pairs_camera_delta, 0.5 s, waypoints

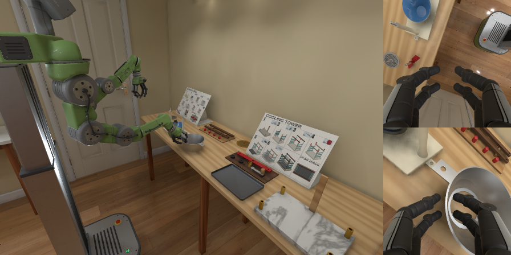R -62 90 1305, 44 54 71, 89 -20 -40, 21, tips 18 -19 146, 18 19 147, -18 19 147, -18 -19 147. L -397 -249 1429, 7 91 41, -60 37 -71, 25, tips 18 21 147, 18 -21 147, -18 -21 147, -18 21 147. Base. Camera 668, 1 -91 -41

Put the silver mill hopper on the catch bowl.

R: position x=+1 y=+2 z=+1 grip=-9 thumb thumb_x=+0 thumb_y=+4 thumb_z=+0 index index_x=+0 index_y=-5 index_z=+0 middle middle_x=+0 middle_y=-5 middle_z=+0 ring ring_x=+0 ring_y=+5 ring_z=+0 | L: position x=+0 y=+0 z=+0 grip=+1 thumb thumb_x=+0 thumb_y=+0 thumb_z=+0 index index_x=+0 index_y=+0 index_z=+0 middle middle_x=+0 middle_y=+0 middle_z=+0 ring ring_x=+0 ring_y=+0 ring_z=+0 | base forward=+0 left=+0 turn_left=+0.0
